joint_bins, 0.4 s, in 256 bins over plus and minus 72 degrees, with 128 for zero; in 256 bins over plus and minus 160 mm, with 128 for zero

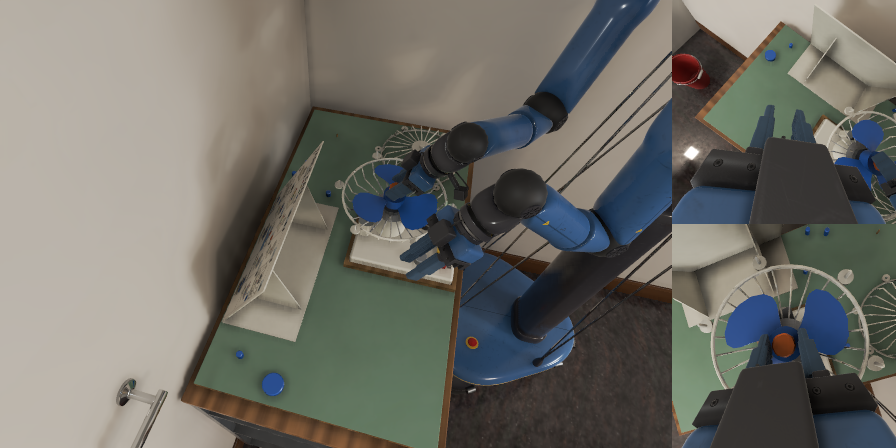R joints -53 20 93 -28 -96 55, 473 138 1062, 52 -9 -85, -15 -99 0, 39. L joints 27 -10 144 0 -93 0, 410 384 1147, 57 29 -77, 45 -89 0, 28. Torso joints 826. Base. Camera 453 770 1806, 14 -55 -82, -97 -26 0

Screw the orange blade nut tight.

140 124 138 159 130 73 105 127 128 128 127 128 128 75 128 128 128 128
